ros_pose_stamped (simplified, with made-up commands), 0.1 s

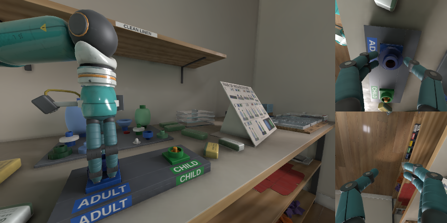R 432 -337 127, 0 0 -100, 55 84 0, 56, tips 0 -37 146, 12 36 147, -12 36 147. L 352 203 59, 0 0 -100, 69 73 0, 55, tips 0 37 146, 12 -36 146, -12 -35 146. Base. Camera 181 24 183, 96 26 -11, 26 -97 0
right_pose: {position: {x: 0.4316, y: -0.3365, z: 0.1274}, orientation: {x: 0.285, y: 0.959, z: 0.001, w: 0.001}}
right_gripper: {position: 0.0562}
right_thumb: {thumb_x: 0.0000, thumb_y: -0.0372, thumb_z: 0.1457}
right_index: {index_x: 0.0115, index_y: 0.0361, index_z: 0.1466}
right_middle: {middle_x: -0.0115, middle_y: 0.0361, middle_z: 0.1467}
left_pose: {position: {x: 0.3517, y: 0.2028, z: 0.0592}, orientation: {x: -0.371, y: -0.929, z: -0.001, w: 0.000}}
left_gripper: {position: 0.0554}
left_thumb: {thumb_x: 0.0000, thumb_y: 0.0368, thumb_z: 0.1455}
left_index: {index_x: 0.0115, index_y: -0.0358, index_z: 0.1465}
left_middle: {middle_x: -0.0115, middle_y: -0.0354, middle_z: 0.1464}
base: {forward: 0.0000, left: 0.0000, turn_left: 0.000}

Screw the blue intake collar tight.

right_pose: {position: {x: 0.4317, y: -0.3365, z: 0.1271}, orientation: {x: 0.285, y: 0.959, z: 0.001, w: 0.001}}
right_gripper: {position: 0.0564}
right_thumb: {thumb_x: 0.0000, thumb_y: -0.0372, thumb_z: 0.1458}
right_index: {index_x: 0.0115, index_y: 0.0364, index_z: 0.1469}
right_middle: {middle_x: -0.0115, middle_y: 0.0362, middle_z: 0.1470}
left_pose: {position: {x: 0.3517, y: 0.2028, z: 0.0582}, orientation: {x: -0.263, y: -0.965, z: 0.000, w: 0.000}}
left_gripper: {position: 0.0470}
left_thumb: {thumb_x: 0.0000, thumb_y: 0.0318, thumb_z: 0.1455}
left_index: {index_x: 0.0115, index_y: -0.0309, index_z: 0.1465}
left_middle: {middle_x: -0.0115, middle_y: -0.0304, middle_z: 0.1464}
base: {forward: 0.0000, left: -0.0001, turn_left: 0.000}
